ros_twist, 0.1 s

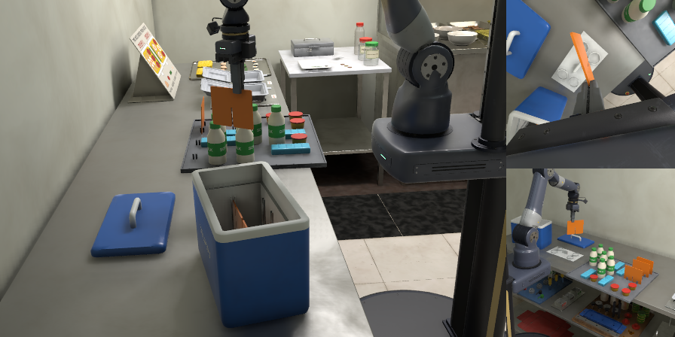R 525 25 283, 0 0 -100, -55 -83 0, 2. Base. Camera 545 1340 629, -3 -92 -39, -100 5 -4

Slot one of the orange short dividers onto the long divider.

twist: {linear: {x: -0.011, y: 0.250, z: 0.025}, angular: {x: 0.01, y: 0.02, z: 0.40}}
gripper: {position: 0.000}
cmd_vel: {linear: {x: 0.000, y: 0.000}, angular: {z: 0.00}}
